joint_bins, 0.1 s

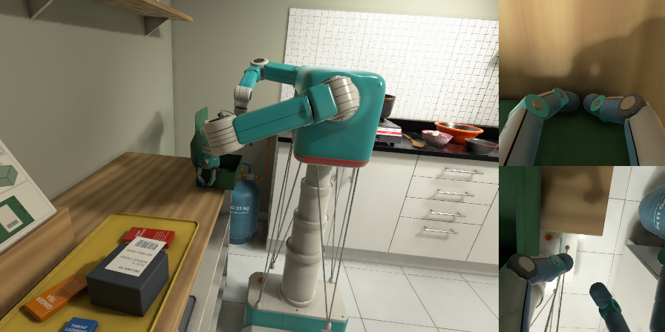R joints 83 57 -92 126 -102 72 35, 365 -193 925, 8 -2 -100, -61 -79 -3, 25, tips 0 -19 123, 91 0 113, 0 19 123, -95 0 110. L joints 66 28 -79 91 -116 80 124, 438 83 824, 8 3 -100, 69 72 8, 9, tips 0 11 122, 12 0 123, 0 -11 123, -12 0 123. Torso joints 481. Base. Camera 201 1055 1303, 7 -93 -37, -99 -10 7

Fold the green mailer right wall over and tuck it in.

126 134 130 126 134 128 132 51 128 128 128 128 128 128 128 128 128 128 128 128 128 128 128 128 128 128 128 1 128 128 128 128 128 128 128 128 128 128 128 128 128 128 128 128
